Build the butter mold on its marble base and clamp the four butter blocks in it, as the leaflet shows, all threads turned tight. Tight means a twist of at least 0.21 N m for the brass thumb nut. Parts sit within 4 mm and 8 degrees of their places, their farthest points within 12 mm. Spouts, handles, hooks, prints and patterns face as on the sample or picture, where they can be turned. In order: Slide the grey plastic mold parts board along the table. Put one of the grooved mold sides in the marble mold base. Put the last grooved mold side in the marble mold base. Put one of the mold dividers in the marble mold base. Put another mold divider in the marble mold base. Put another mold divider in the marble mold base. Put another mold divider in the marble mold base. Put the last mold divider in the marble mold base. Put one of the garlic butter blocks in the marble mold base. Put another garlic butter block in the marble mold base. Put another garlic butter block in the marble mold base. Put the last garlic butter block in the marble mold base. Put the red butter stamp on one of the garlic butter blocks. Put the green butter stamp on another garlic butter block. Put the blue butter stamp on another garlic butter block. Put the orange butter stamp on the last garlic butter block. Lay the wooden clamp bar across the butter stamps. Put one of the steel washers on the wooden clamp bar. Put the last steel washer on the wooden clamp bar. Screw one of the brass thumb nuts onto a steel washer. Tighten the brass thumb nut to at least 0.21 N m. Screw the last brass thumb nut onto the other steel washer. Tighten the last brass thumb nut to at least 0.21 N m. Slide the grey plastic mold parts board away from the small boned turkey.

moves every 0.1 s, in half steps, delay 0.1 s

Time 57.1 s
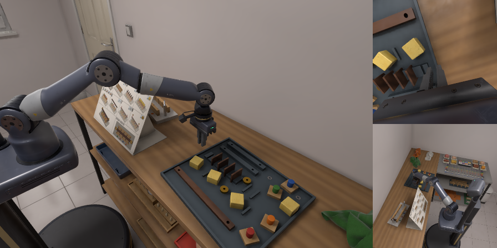C535 R517650418500600500442500581012e437565411

hold
hold
hold
B500494500
B500481500
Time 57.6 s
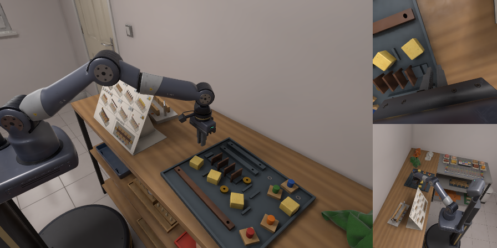C535 R516650418500600500442500581012e436564411

B500465500
B500452500
B500446500
B500444499
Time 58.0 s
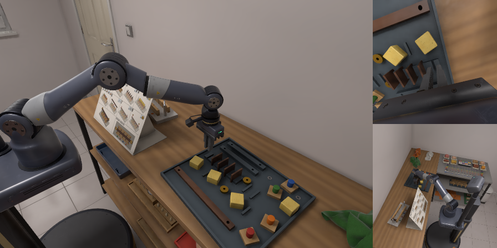C535 R525650408500600500442501581012e445564401

B500449499
B500456500
B500469500
B500484500
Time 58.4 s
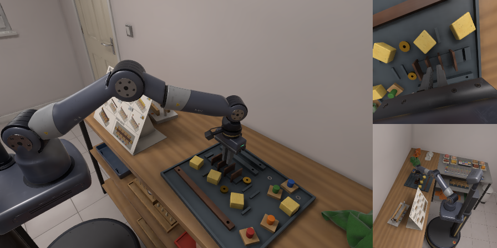C535 R541650391500600500442500581012e460564384

hold
hold
hold
hold
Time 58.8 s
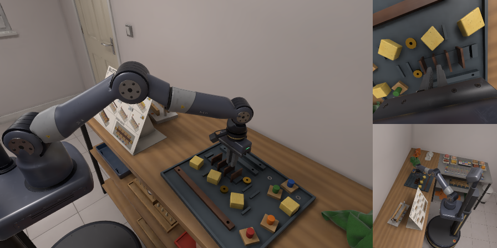C535 R543649389500600500442500581012e463564381

hold
hold
R494508504500500500504
R494518506
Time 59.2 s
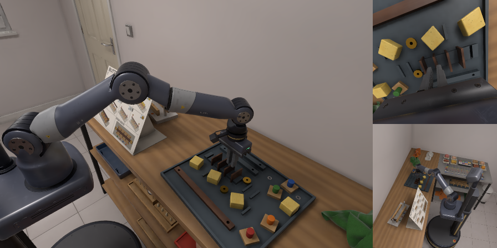C535 R543650388500600500442500581012e463564381

R494524504
R496524501
R497518501
R497512501
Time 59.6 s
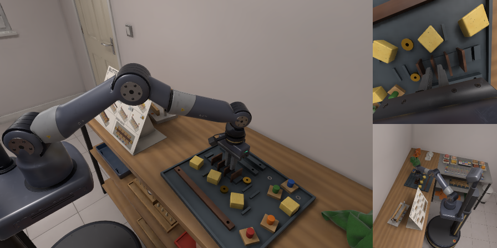C535 R542655389500600500442500581016e464566382

R498506499
hold
hold
hold
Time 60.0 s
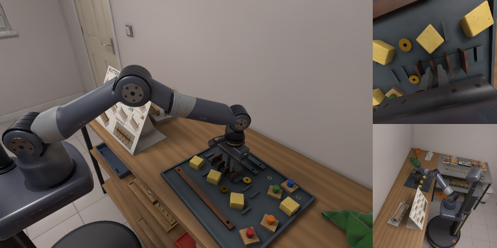C535 R542657389500600500442500581016e464567382

R498498499500500500484
hold
hold
hold
hold
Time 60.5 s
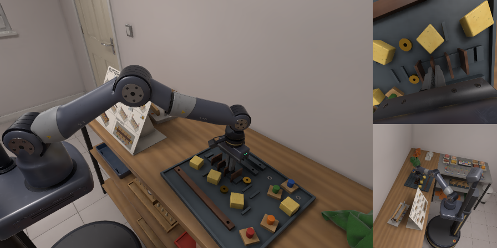C535 R542657389500600500442500581005e464567382

hold
R497492501
R497480501
R495464503
R493448508
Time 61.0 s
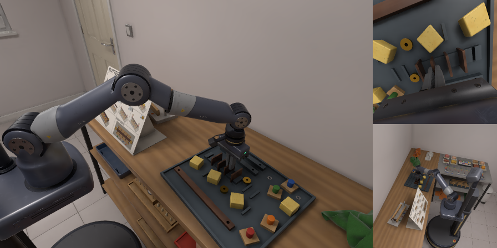C535 R542654389500600500442500581005e464566382

R482434523
R465426547500502500500
R449426571
R437436587
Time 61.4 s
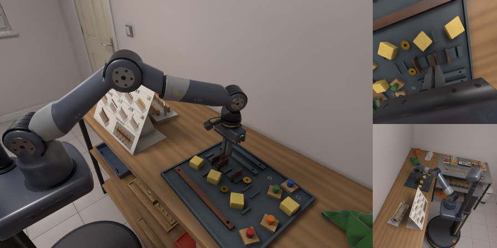C535 R535638399500600500443501582005e456553386

R433448593500502500500
R432458597
R429468599
R428472600502502501500
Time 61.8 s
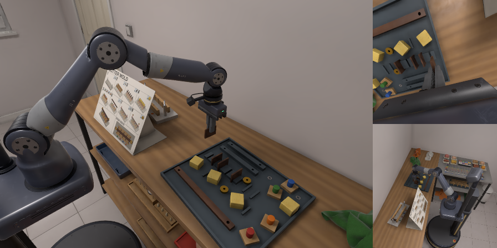C535 R522629418501600499443501582005e447544393

R428476602502504501500
R428480600
R428480602500502500500
R428480602
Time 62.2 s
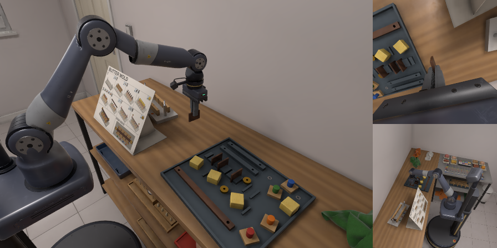C535 R507625440501600500445501584005e438538402

R428482600499502502500
R427484598
R429484599502502501500
R428482602
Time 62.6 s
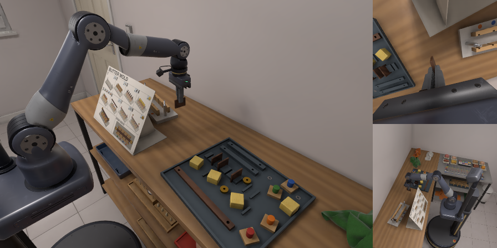C535 R491621463500600499446501584005e430536412

R428488602502502501500
R428496602
R433520593500502500500
R442548580
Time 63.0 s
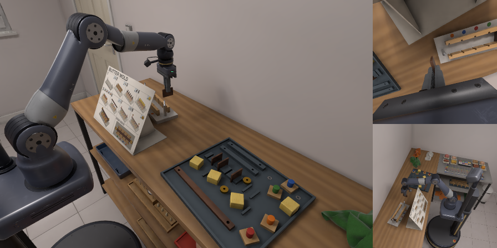C535 R476620486501600499447501585005e423538422

R457574559502502501500
R473588535
R489580515
R494558504
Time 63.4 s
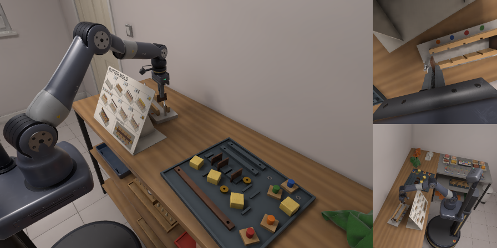C535 R467637497500600499449501586005e422546432

R499530497
R499510496
hold
hold
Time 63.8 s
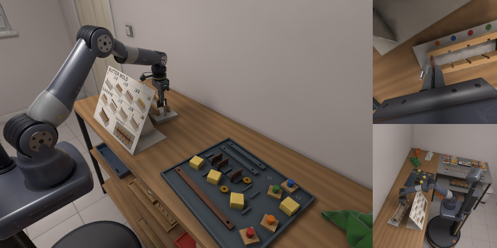C535 R467643498500600500448500586005e423549434

hold
hold
hold
R501498496
hold
R501498496
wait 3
R501500498
R501504498
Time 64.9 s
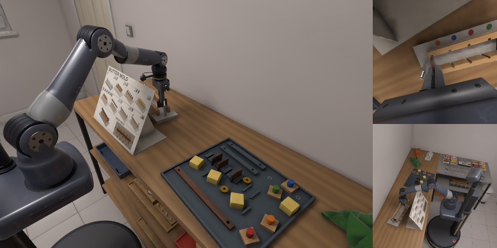C535 R467643497500600500448500586005e423549434

R501508496
R499508496
R499508497
R499508497
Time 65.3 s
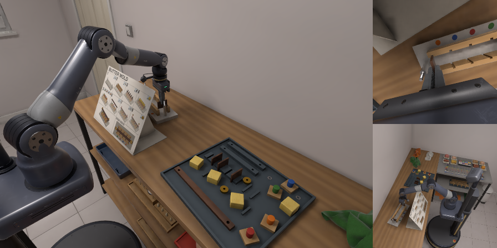C535 R468645497500600500448500586005e424550435

R499510497
R501508498
R501508498
R499508497
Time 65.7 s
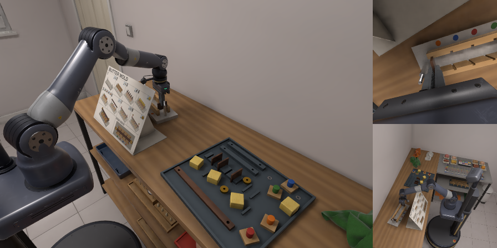C535 R468647497500600500448500586005e424551435

R499510497
R499508497
R501508498
R501508498
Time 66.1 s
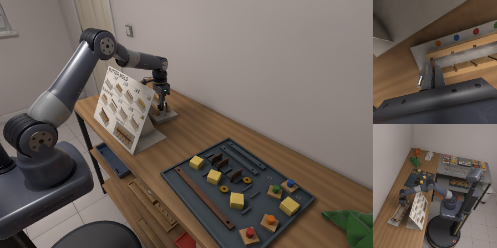C535 R468649497500600500448500586005e424552436

R499510497
R499510497
R499508497
R501508496
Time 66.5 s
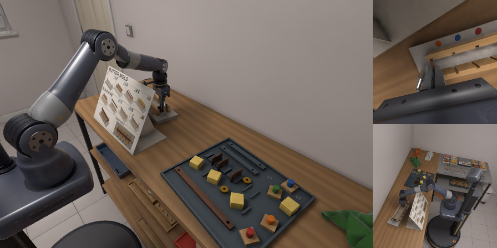C535 R468652497500600500448500586005e425553436

R501508496
R499508497
R499504497
hold
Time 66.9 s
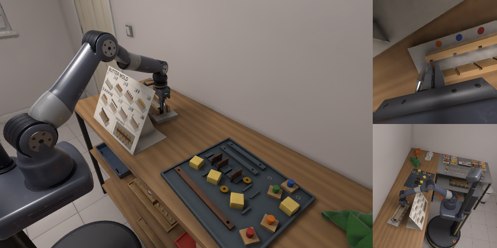C535 R468654497500600500448500586005e425554437

hold
R499502497500500500510
R499502497500500500507
hold
hold
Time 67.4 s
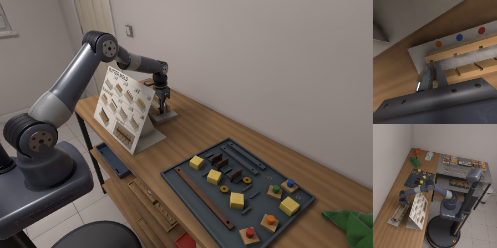C535 R468654497500600500448500586012e425554437

R501486498
R501466498
R501436496
R502408494
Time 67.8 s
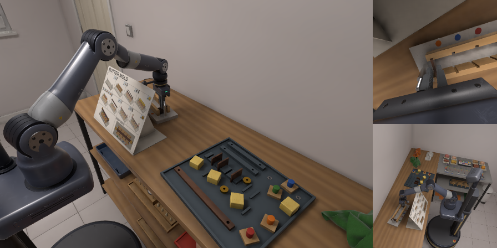C535 R468649497500600500448500586012e425553436

R507388485
R517380474
R530388453500498500500
R544406431501498498500
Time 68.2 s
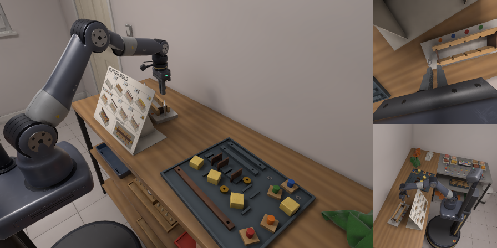C535 R470625493501600500448500586012e422544430

R558440410501498498500
R568476396
R572504391500498500500
R573518389500498500500
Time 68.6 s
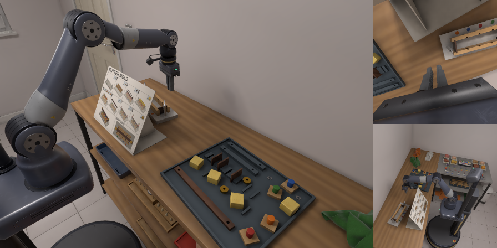C535 R486616471501600501447500585012e425535415

R573522389500498500500
R575524390501498498500
R572524391499498497500
R570524393499498497500
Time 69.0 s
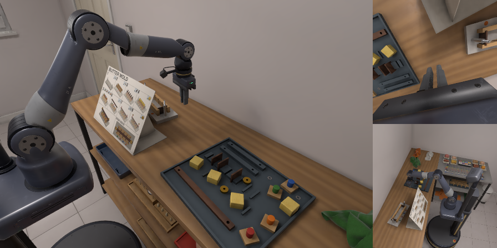C535 R502621447502600501445500584012e433535405

R570524393
R572524391501498498500
R572526391501496498500
R572528391
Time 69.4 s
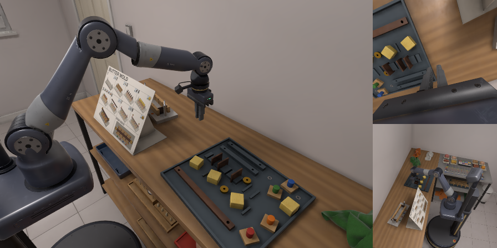C535 R516626427502600502444500583012e440538398

R572530391
R571530395499498497500
R569534394
R569542394501498498500
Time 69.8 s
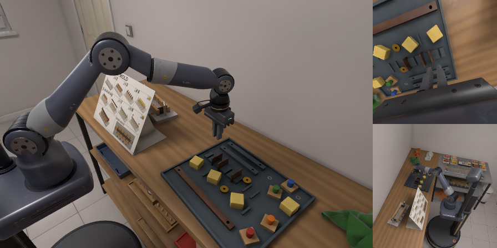C535 R532633404503600501443500582012e450546389

R563548405
R555554417
R539552441
R521546469
